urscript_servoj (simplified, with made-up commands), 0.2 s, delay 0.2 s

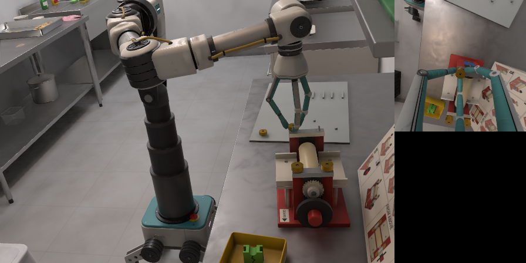R joints 89 66 -80 83 -92 98 -150, 541 -414 174, 0 0 -100, 97 -23 0, 21, tips 0 -16 199, 15 9 199, -15 7 199. Torso joints 390. Base. Camera 590 -1459 727, -26 85 -46, 97 22 -13
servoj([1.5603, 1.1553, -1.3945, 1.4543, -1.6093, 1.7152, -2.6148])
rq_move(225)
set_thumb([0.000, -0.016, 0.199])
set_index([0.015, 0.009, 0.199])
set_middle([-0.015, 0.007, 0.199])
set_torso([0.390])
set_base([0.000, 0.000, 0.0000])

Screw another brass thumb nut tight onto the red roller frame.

servoj([1.5591, 1.1475, -1.3954, 1.4476, -1.6087, 1.7175, -1.6521])
rq_move(247)
set_thumb([0.000, -0.001, 0.193])
set_index([-0.006, -0.003, 0.190])
set_middle([0.007, -0.004, 0.190])
set_torso([0.391])
set_base([0.000, 0.000, 0.0001])
